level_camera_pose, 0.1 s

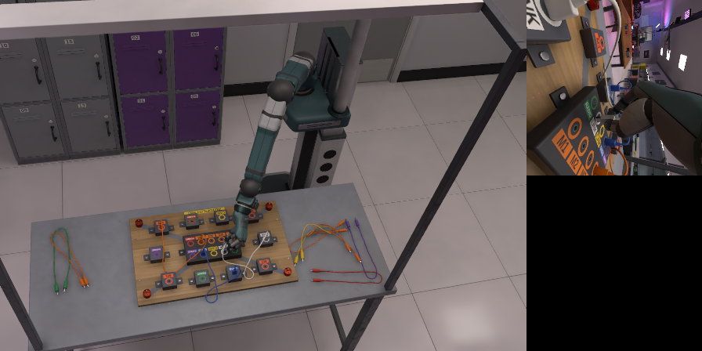R 39 1778 1118, -59 76 -27, 32 -9 -94, 0, tips 15 39 123, 18 56 124, 7 45 62. Base. Camera 1846, 8 77 63, 100 -10 0
R510944530441576473532491406000t500500500i500500500m500500500 B500500500

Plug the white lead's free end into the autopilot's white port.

R509945530441576473532491405000t507523490i502478489
